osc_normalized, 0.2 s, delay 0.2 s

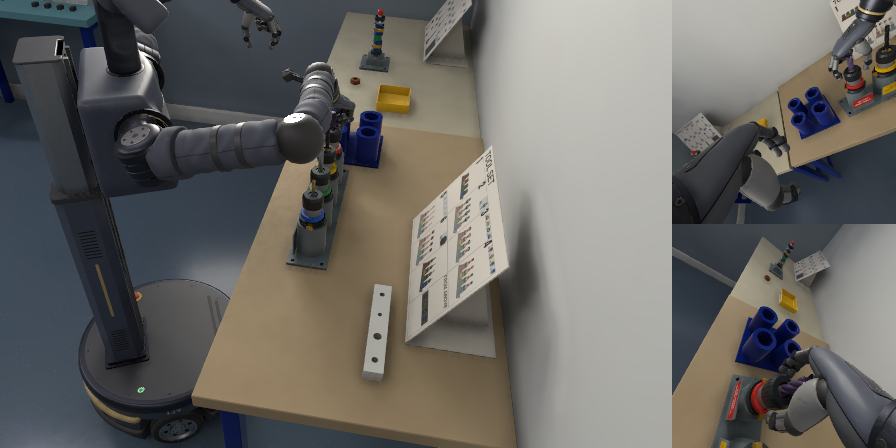R 548 -10 175, 1 -1 -100, 74 67 -1, 57, tips 15 11 124, 24 83 126, 7 83 125, -10 40 66, -21 39 59. L 420 299 303, 0 0 -100, -96 26 0, 46, tips 15 -16 124, 24 -77 125, 6 -78 125, -10 -40 66, -21 -39 59. Base. Camera 108 -1230 937, 28 71 -65, 95 -31 6

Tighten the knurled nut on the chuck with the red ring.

[0.000, 0.000, 0.000, 0.000, 0.007, 0.515, -0.18, 0.000, 0.000, 0.000, 0.000, 0.000, 0.000, 0.000, 0.000, 0.000, 0.000, 0.000, 0.000, 0.000, 0.000, 0.000, 0.000, 0.000, 0.000, 0.000, 0.000, 0.000, 0.03, 0.000, 0.000, 0.000, 0.000, 0.000, 0.000, 0.000, 0.000, 0.000, 0.000, 0.000, 0.000, 0.000, 0.000, 0.000, 0.000, 0.000, 0.000]
